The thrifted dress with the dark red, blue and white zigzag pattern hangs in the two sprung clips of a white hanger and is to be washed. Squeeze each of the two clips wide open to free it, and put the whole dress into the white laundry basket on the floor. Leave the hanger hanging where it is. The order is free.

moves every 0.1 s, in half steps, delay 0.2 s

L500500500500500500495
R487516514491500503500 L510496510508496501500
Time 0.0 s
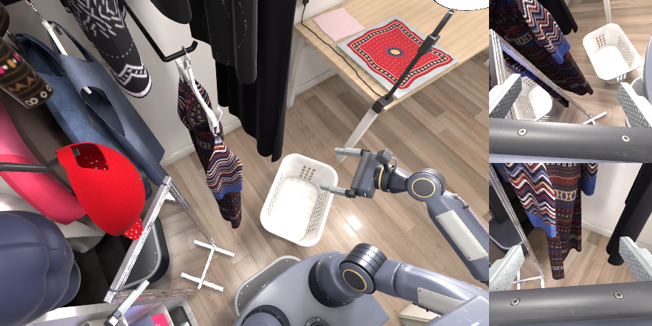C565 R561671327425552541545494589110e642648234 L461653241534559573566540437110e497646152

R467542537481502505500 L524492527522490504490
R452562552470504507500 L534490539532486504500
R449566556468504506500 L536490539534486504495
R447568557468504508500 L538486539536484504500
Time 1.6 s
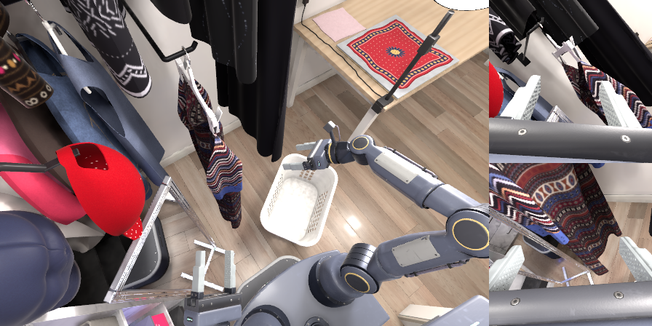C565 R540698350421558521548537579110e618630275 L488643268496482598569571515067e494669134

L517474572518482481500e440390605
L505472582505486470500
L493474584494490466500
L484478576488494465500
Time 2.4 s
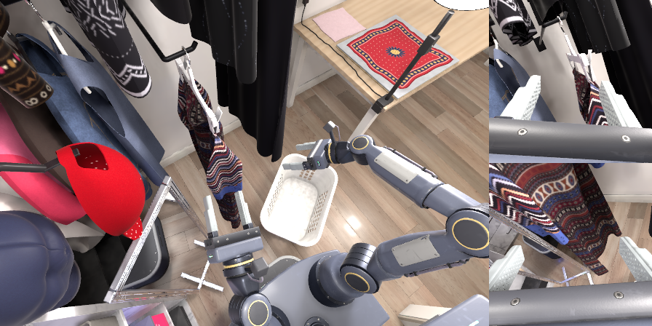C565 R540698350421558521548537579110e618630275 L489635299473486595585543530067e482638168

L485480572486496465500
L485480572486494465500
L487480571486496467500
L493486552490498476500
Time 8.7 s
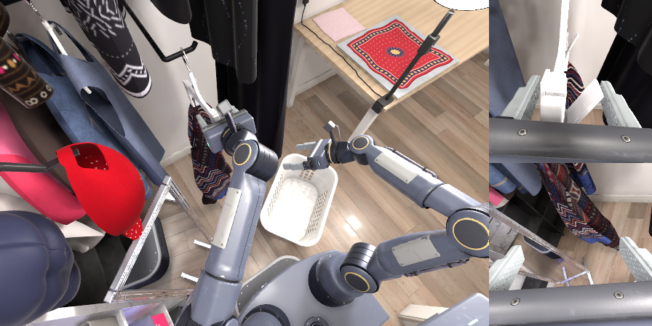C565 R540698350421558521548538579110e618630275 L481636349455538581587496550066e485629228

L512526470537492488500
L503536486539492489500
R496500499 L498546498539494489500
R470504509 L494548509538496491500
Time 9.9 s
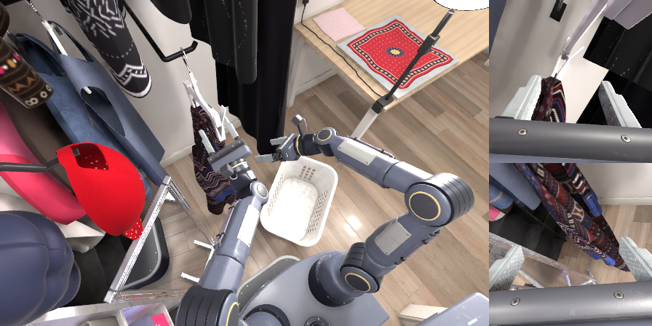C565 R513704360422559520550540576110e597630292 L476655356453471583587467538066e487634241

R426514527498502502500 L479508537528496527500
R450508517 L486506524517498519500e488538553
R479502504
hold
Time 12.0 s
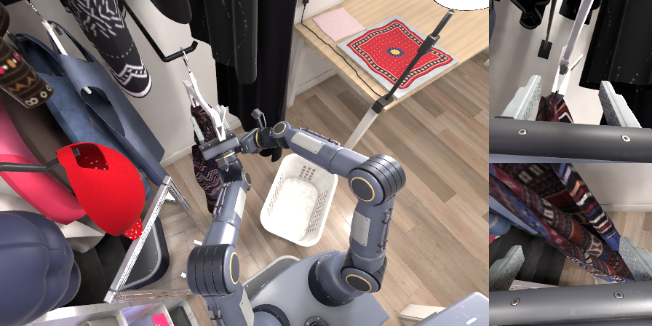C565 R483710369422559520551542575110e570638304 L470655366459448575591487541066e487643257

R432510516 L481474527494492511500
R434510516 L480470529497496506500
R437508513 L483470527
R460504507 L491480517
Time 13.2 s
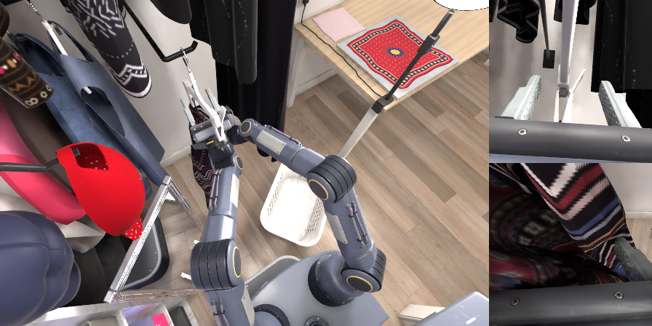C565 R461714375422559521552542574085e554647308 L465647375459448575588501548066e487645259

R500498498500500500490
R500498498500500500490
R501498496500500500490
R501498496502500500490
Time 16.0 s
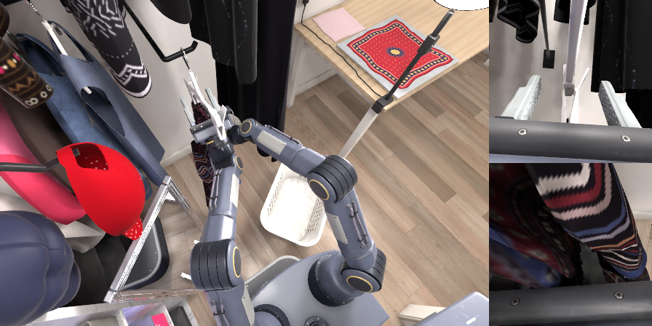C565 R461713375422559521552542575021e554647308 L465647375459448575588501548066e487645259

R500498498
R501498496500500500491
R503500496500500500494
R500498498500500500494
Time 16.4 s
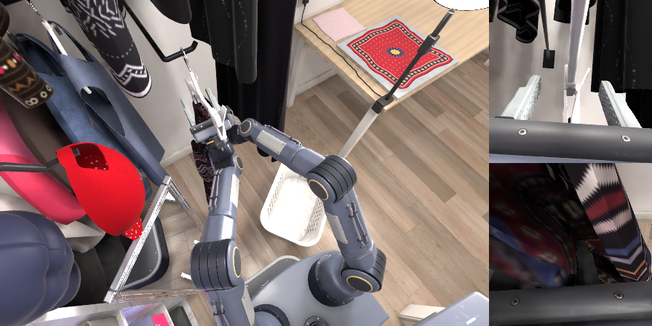C565 R461713375422559521552542575011e554647308 L465647375459448575588501548066e487645259

R500498498500500500494
R500500498
hold
hold
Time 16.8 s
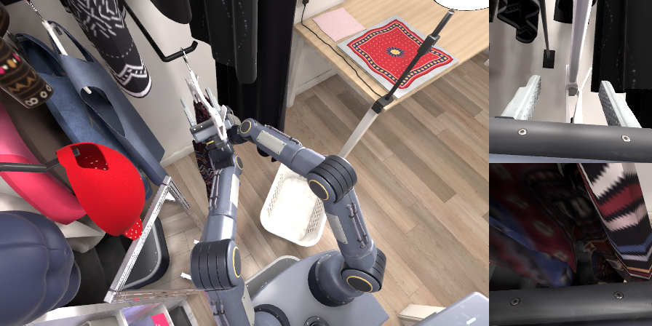C565 R461713375422559521552542575007e554647308 L465647375459448575588501548066e487645259

hold
hold
hold
hold
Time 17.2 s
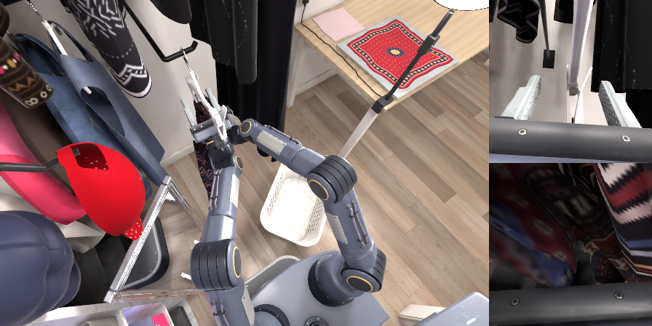C565 R462714375422559521552542575007e554647308 L465647375459448575588501548066e487645259

hold
R500498498 L503498496
hold
hold
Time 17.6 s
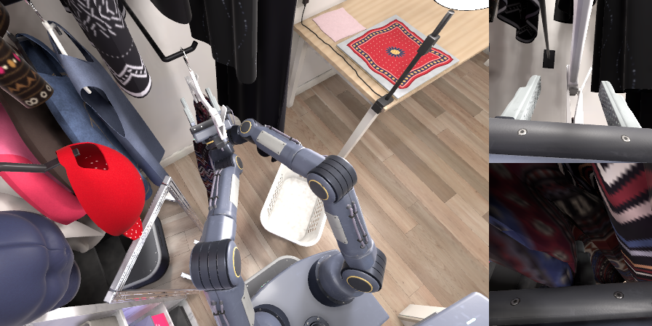C565 R462714375422559521552542575007e554647308 L465647375459448575588501548066e487645259

hold
hold
hold
hold
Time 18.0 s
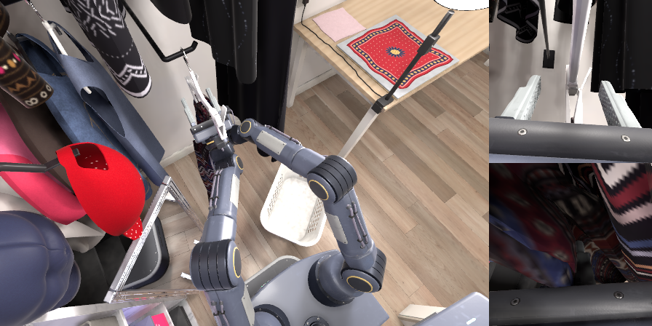C565 R462713375422559521552542575007e554647308 L465647374459448575588501548066e487644259

hold
hold
hold
hold
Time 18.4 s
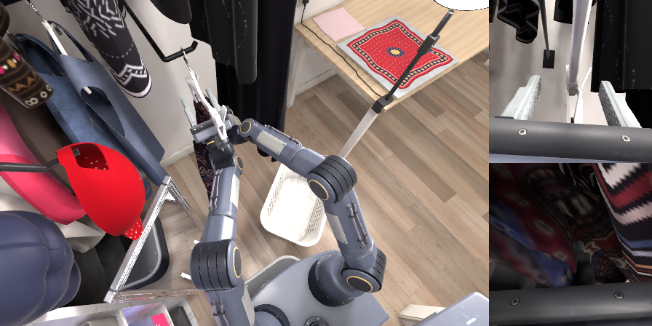C565 R462713375422559521552542575007e554647308 L465647374459448575588501548066e487644259

hold
hold
hold
hold
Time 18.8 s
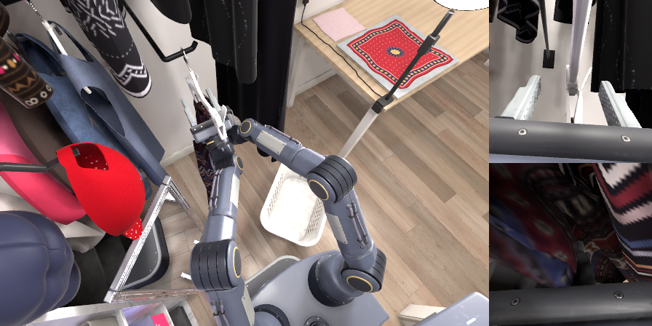C565 R462713375422559521552542575007e554647308 L465647374459448575588501548066e487644259

hold
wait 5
L498490510504500499500
L496482524509502497500
L494480531511502498500
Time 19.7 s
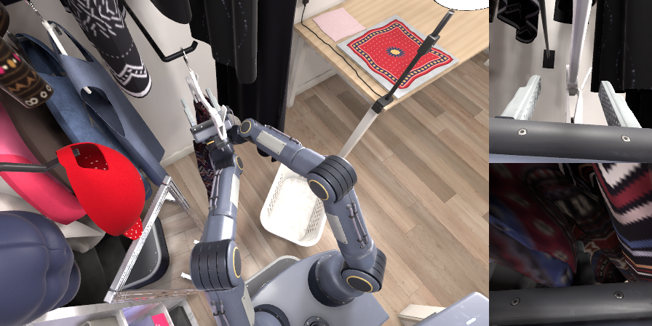C565 R462713375422559521552542575007e554647308 L465647375459448575588501548066e487645260

L495480528509502497500
L493478525507500497500
L490474523
L487476524
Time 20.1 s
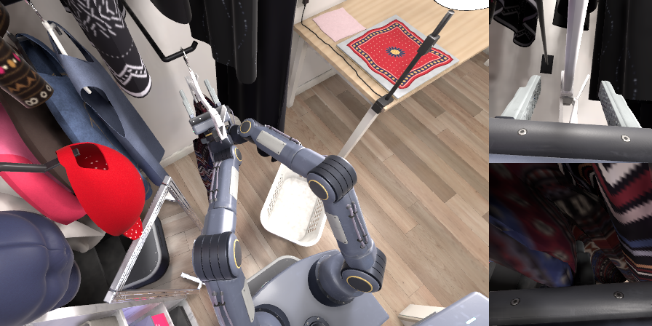C565 R461713375422559521552542575007e554647308 L464643381459444572588496547066e487650265

L488476520
L492484513
hold
hold
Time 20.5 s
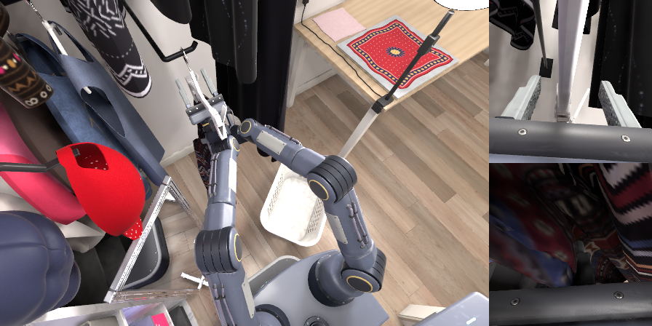C565 R462713375422559521552542575007e554647308 L461638386458444571588495547066e487653268

L503498496500500500460
L503498496500500500460
L501498496500500500460
hold
L500498498500500500460
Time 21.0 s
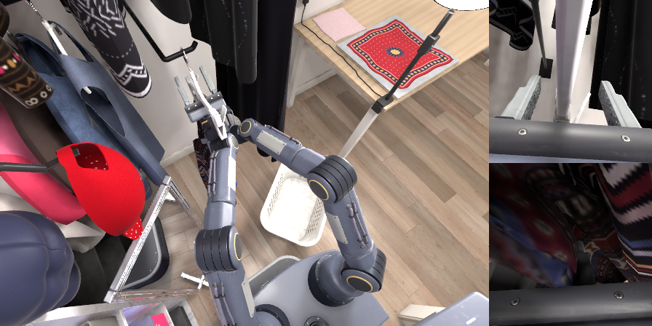C565 R462713375422559521552542575007e554647308 L461638386458444572588495547066e487652268

L500498498500500500463
hold
hold
hold
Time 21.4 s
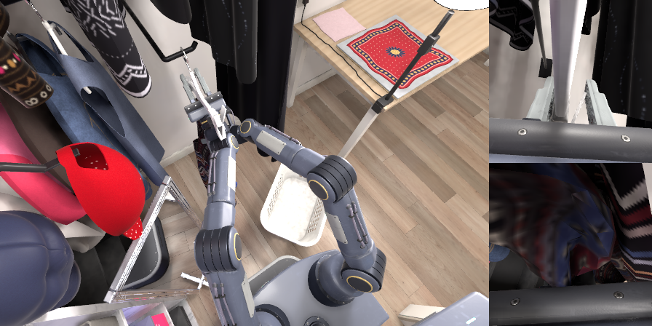C565 R462714375422559521552542575006e554647308 L461638386458444572588495547032e487652268

hold
hold
hold
hold
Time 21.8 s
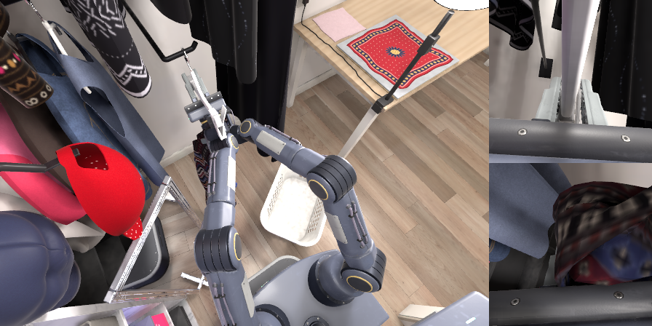C565 R461714375422559521552542575006e554647308 L461638386458444572588495547021e487652268

hold
hold
hold
hold
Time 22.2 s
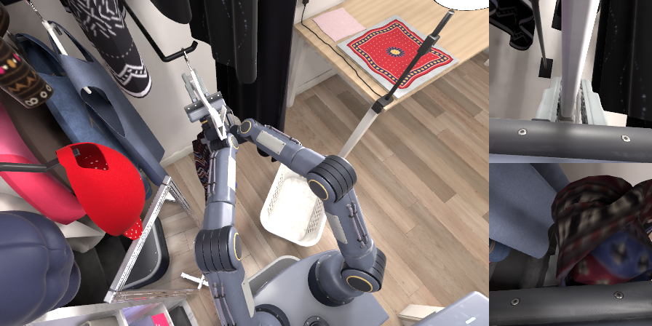C565 R461714375422559521552542575006e554647308 L461638386458444572588495547021e487652268

hold
hold
hold
hold
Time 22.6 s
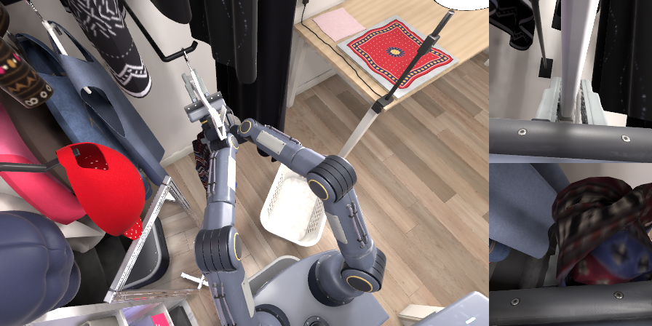C565 R461714375422559521552542575006e554647308 L461638386458444572588495547021e487652268

hold
hold
hold
R540492493500502500500
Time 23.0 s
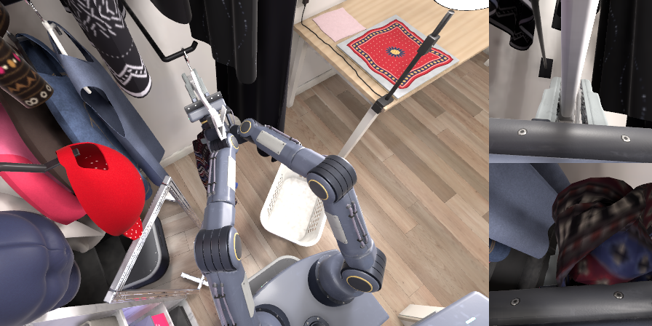C565 R461714375422559521552542575006e554647308 L461638386458444572588495547021e487652268

R577486488500504498500
R598480485503504496500
R597482483503504496500 L503498496502500500510
R594478485503504496500
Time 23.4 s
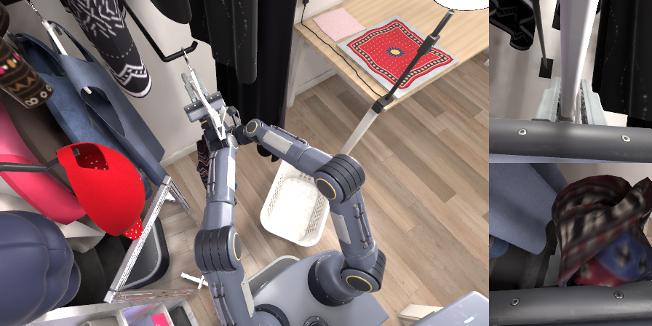C565 R471712374423560523553541574006e564641306 L461638386458444572588495547021e487652268

R594474485503504496500 L502500498500500500508
R594464485503506494500
R592454484505506493500 L504498499
R591440482507508493500 L504498499
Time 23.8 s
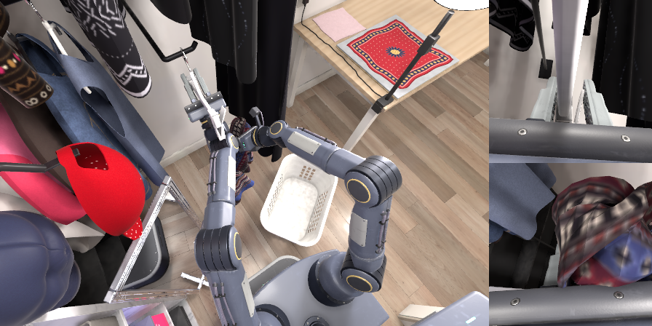C565 R491708371425561526557538573006e578633299 L461638386458444571588495547034e487653268

R589432482507510493500 L506498499500500500515
R582426484507510493500 L506498499
R582422484510510492500 L504498499500500500533
R584426485509510494500
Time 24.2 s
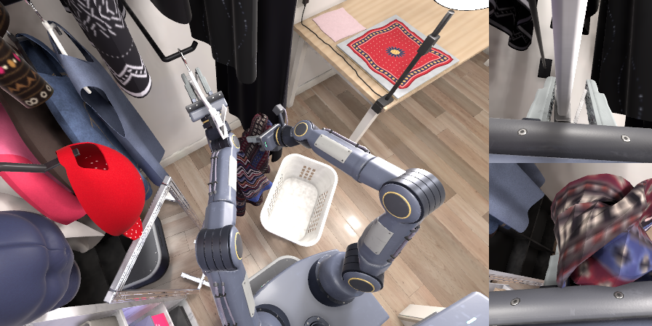C565 R509696368430562534563533571006e594628287 L462638387458444571588495547033e488653268

R590430486509508497500 L501504496500502498500
R596440489506506501500 L503524496494504487500e503494494
R601450490505504505500 L503548494489506474500e502486488
R607462491504500509500 L508560491486508467500e499484484
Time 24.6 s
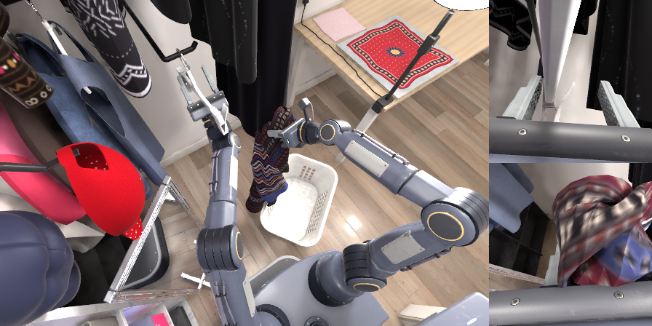C565 R527682365433562542567527569006e615630279 L463639387458444572588494547066e488653268

R607472493506498513500 L508562491486510465500e493486484
R605478495505498515500e582542464 L507564493486510465500
R600472496508502514500 L505564493486510465500
R571460499513512506500 L508564491486510467500
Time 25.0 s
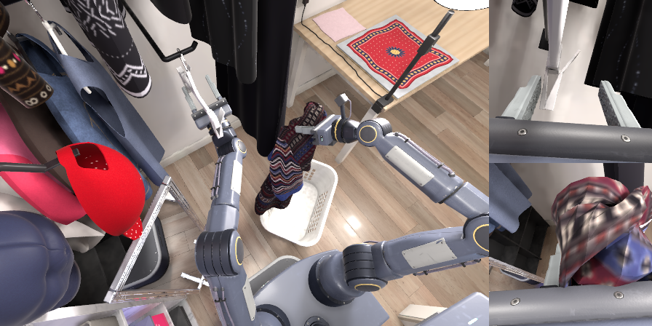C565 R548675364429555544566529570006e637639273 L464651386452462579588478542066e487649265

R534448502519522497500 L509560485486508467509
R495446503518528491500e462470454 L514556476483506470500
R473452503516528489500e436456460 L519552465481506472527
R469462504514524488500e429458467 L519538461482504478500
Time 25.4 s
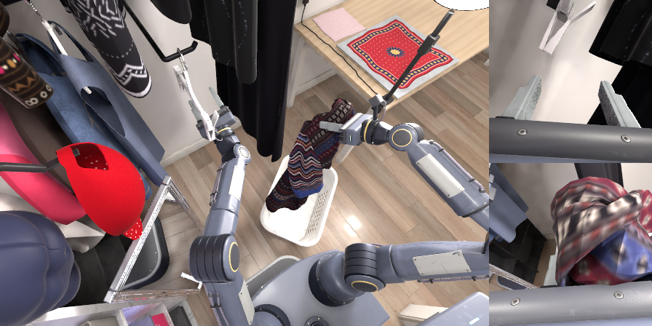C565 R561667365433548556572524565006e639640263 L466665385451483585583462540066e484647261

R477472504512518492500e434466472 L517524462484502487500
R483478503507514495500e434470472 L517516464487500492500
R486482501505512495500e436474474 L515512464489500494500
R485480503507512495500e432476473 L515512464489500494500
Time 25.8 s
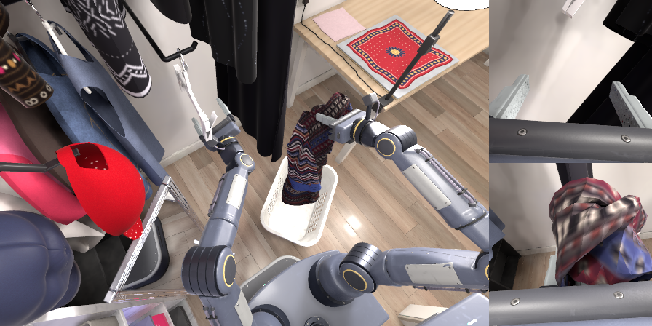C565 R556660366446547570583514555006e625632256 L470672378452499588579456543093e484642254

R489480504507514493500e428478473 L515514460487500494517
R497480508505518493500e420480473 L518518455485500491500
R502478513505520493500e415484474 L521518451483500491500
R507478516505522493500e411488478 L521518449483500491500
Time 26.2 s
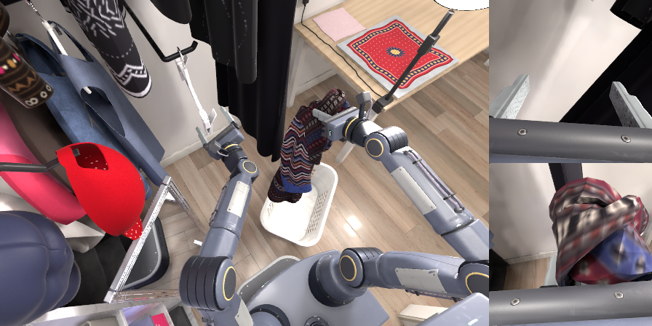C565 R554657368455547576588508547006e610628251 L473675370452509587577457547095e484638248

R532482526503524492500e415492489 L515512464487500494500
R562484538499530492500e418494501 L507506483
R584488544495530493500e428496515
R590492543494528497500e436496525
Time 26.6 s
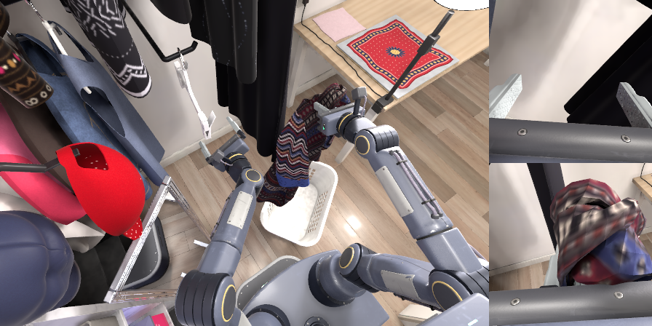C565 R558653373471547583595503532006e593626248 L477678362453520586575457551110e485635243

R594494542494526497500e439498536
R594496540492526497500e441500546
R594496540492524499500e441504556
R592496539494524499500e446506563
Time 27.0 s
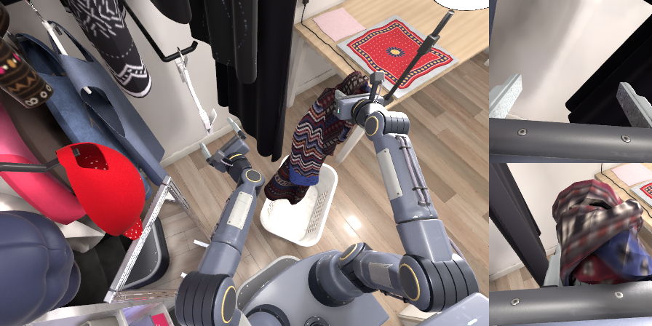C565 R576652382488552585599501513006e581625255 L477679362453520586575457551110e485635243

R564496526496516499500e461504548
Re484502521
R505496497
R501496494500502498500
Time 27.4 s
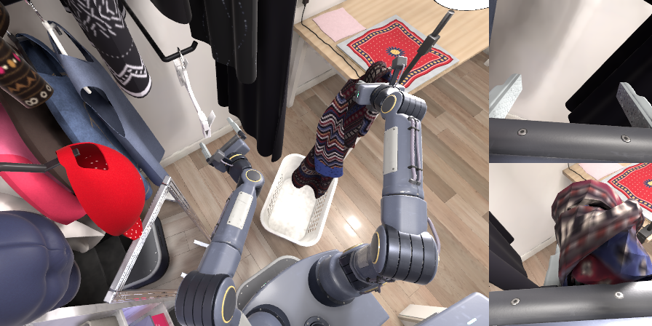C565 R591652389500556583600501500006e573626264 L477679362453520586575457551110e485635243

hold
hold
hold
hold
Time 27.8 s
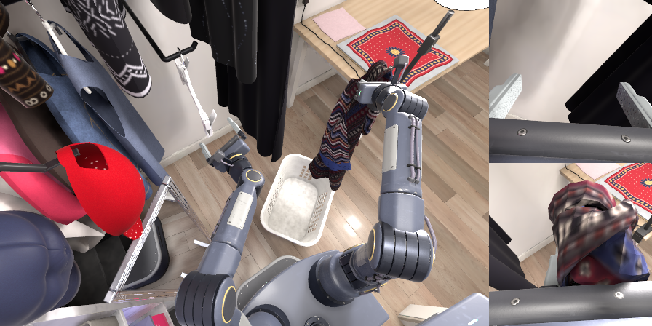C565 R591652389501556583600500499006e572626264 L477679362453520586575457551110e485635243

hold
hold
hold
hold
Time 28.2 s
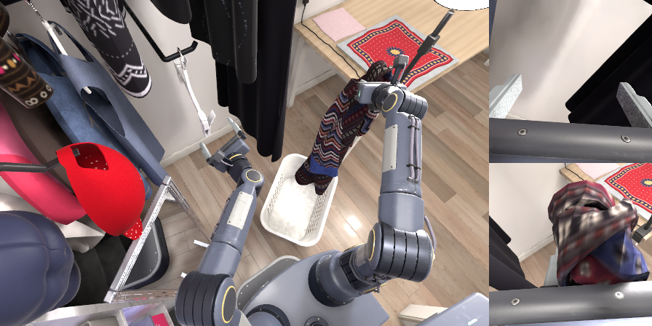C565 R591652389501556583600500499006e572626264 L477679362453520586575457551110e485635243

hold
hold
hold
hold
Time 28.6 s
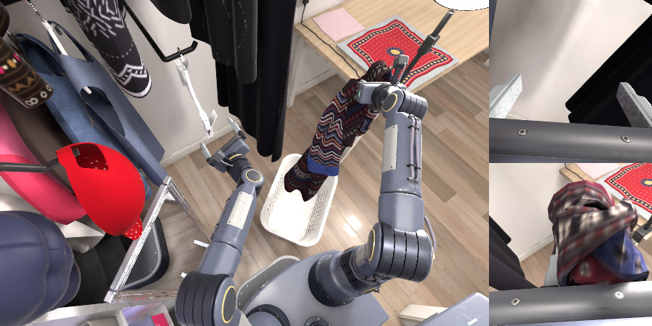C565 R591652389501556583600500499006e572626264 L477679362453520586575457551110e485635243

hold
hold
hold
hold
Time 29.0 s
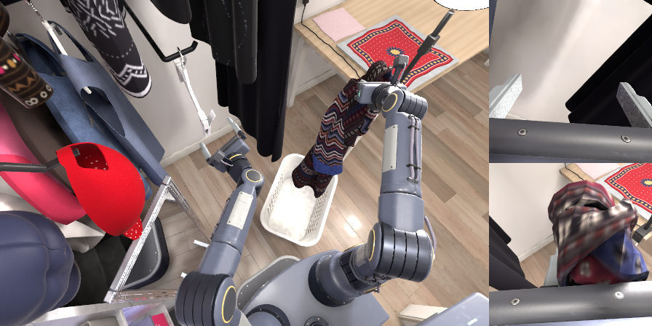C565 R591652389501556583600500499006e572626264 L477679362453520586575457551110e485635243

hold
hold
hold
hold
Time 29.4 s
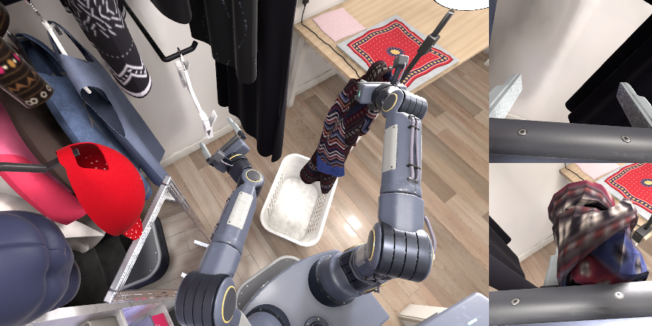C565 R591652389501556583600500499006e572626264 L477679362453520586575457551110e485635243

hold
hold
hold
hold
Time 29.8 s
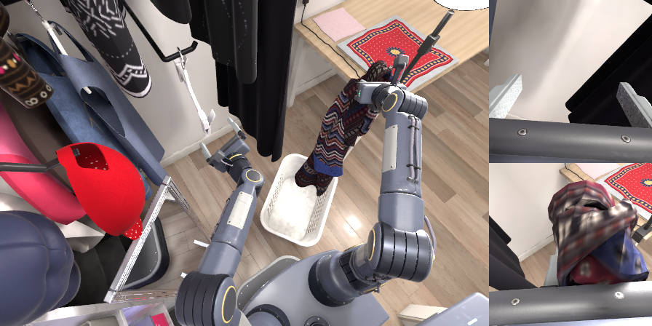C565 R591652389501556583600500499006e572626264 L477679362453520586575457551110e485635243

hold
hold
hold
hold
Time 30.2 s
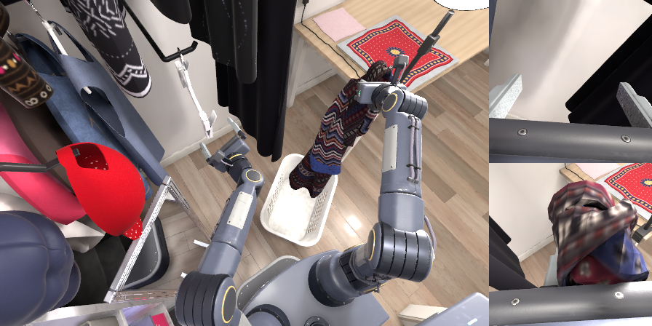C565 R591652389501556583600500499006e572626264 L477679362453520586575457551110e485635243

hold
hold
hold
hold
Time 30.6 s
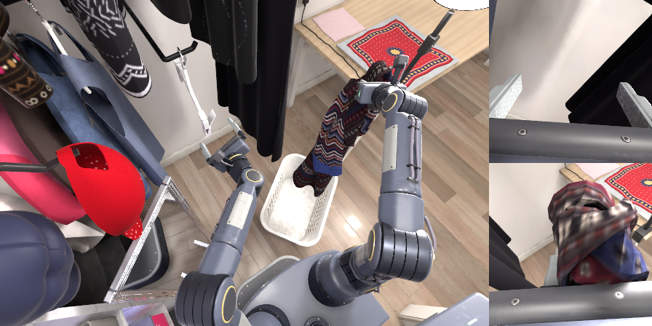C565 R591652389501556583600500499006e572626264 L477679362453520586575457551110e485635243

hold
hold
hold
hold
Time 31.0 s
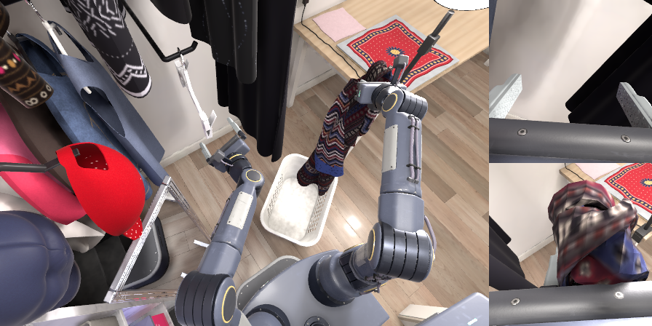C565 R591652389501556583600500499006e572626264 L477679362453520586575457551110e485635243

hold
hold
hold
hold
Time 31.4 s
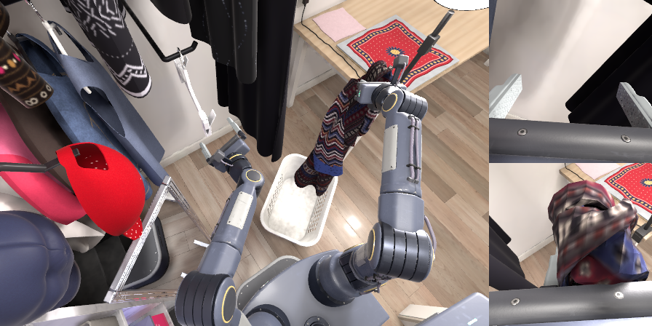C565 R591652389501556583600500499006e572626264 L477679362453520586575457551110e485635243

hold
hold
hold
hold
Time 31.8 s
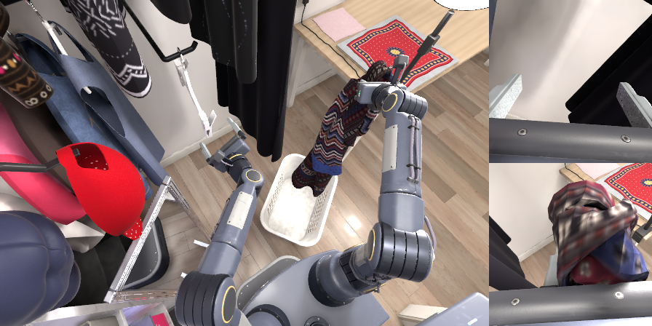C565 R591652389501556583600500499006e572626264 L477679362453520586575457551110e485635243

hold
hold
hold
hold
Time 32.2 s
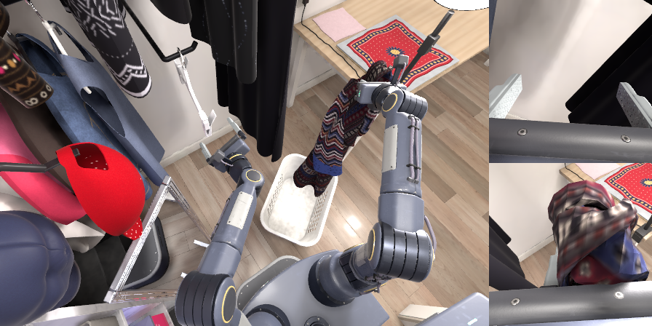C565 R591652389501556583600500499006e572626264 L477679362453520586575457551110e485635243

hold
hold
hold
hold
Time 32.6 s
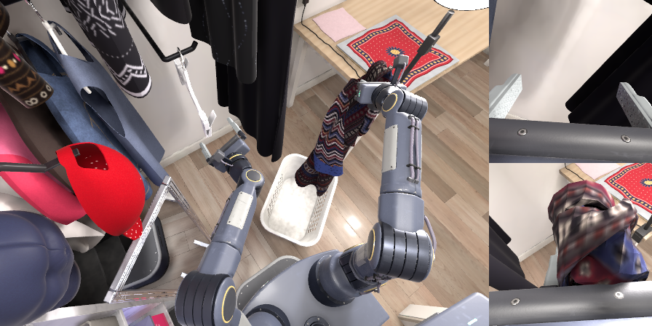C565 R591652389501556583600500499006e572626264 L477679362453520586575457551110e485635243

hold
hold
hold
hold
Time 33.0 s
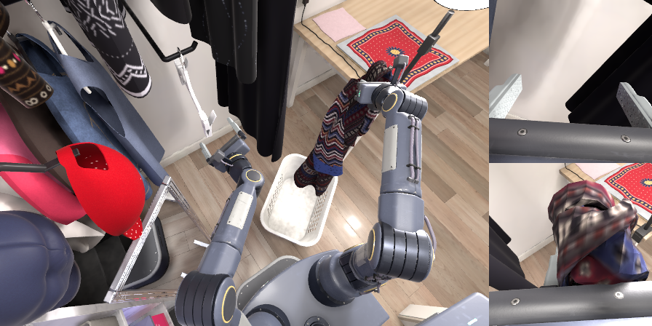C565 R591652389501556583600500499006e572626264 L477679362453520586575457551110e485635243

hold
hold
hold
hold
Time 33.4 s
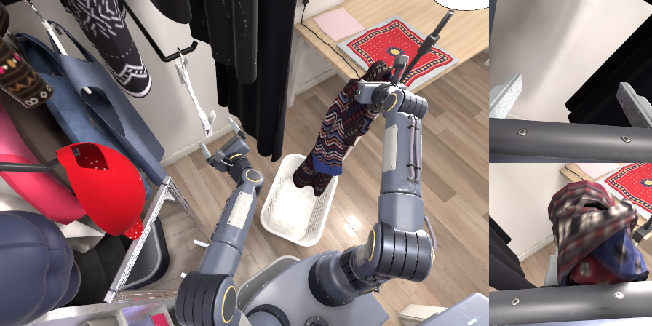C565 R591652389501556583600500499006e572626264 L477679362453520586575457551110e485635243

hold
hold
hold
hold
